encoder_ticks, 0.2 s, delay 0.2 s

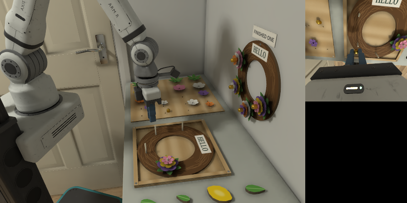R joints 83 27 126 1 27 -28, 115 -417 78, 1 -1 -100, -82 -57 0, 13. Torso joints 526. Base. Camera -473 -663 499, 81 33 -50, 33 -94 -8
2989,2350,3478,2059,2359,1730,13,526,0,0,2048

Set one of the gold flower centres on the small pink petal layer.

3105,2407,3361,2043,2422,1626,0,526,0,0,2048
